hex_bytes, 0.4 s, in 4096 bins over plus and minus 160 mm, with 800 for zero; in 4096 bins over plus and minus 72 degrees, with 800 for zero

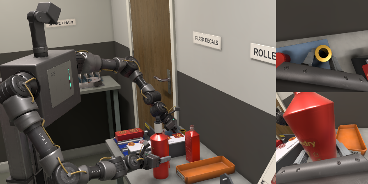R 60 760 1521, 70 20 68, 69 0 -72, 77. L 204 824 1896, 64 76 -6, -9 0 -100, 43. Base. Camera 1738, -2 28 96, 100 7 0

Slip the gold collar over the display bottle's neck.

8008008008008008005CE8AB8167267E07FC823A66800800800
